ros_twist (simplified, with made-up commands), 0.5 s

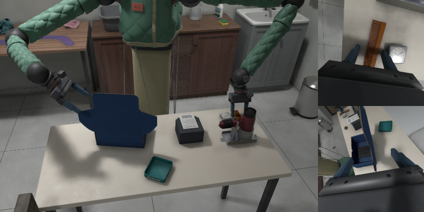R 733 -210 262, -1 77 -64, 100 0 -2, 110. L 438 546 18, 30 7 -95, 21 -98 0, 62. Base. Camera 1678 204 964, -80 -7 -60, -9 100 0

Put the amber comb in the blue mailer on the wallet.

right_twist: {linear: {x: 0.000, y: 0.000, z: 0.000}, angular: {x: 0.00, y: 0.00, z: 0.00}}
right_gripper: {position: 0.110}
left_twist: {linear: {x: 0.000, y: 0.000, z: -0.006}, angular: {x: 0.00, y: 0.00, z: 0.00}}
left_gripper: {position: 0.031}
cmd_vel: {linear: {x: 0.000, y: 0.000}, angular: {z: 0.000}}
